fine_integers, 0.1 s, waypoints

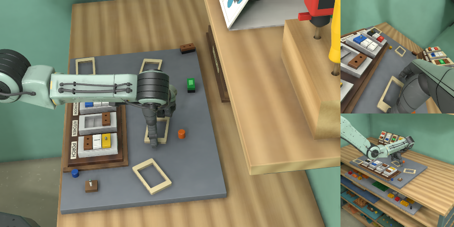R 656 -112 42, 0 0 -100, 35 94 0, 78, tips 19 -10 148, 19 122 149, 8 52 90, -13 48 79. Camera 460 -1171 1071, 16 72 -68, 96 -26 -5
65638,-11169,4203,-5610,-30866,6,7793,1940,-990,14841,1930,12192,14938,794,5234,8983,-1333,4811,7944

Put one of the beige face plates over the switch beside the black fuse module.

65649,-11190,3677,-5592,-30914,16,7799,1941,-806,14866,1932,12055,14941,795,5238,8938,-1332,4813,7877
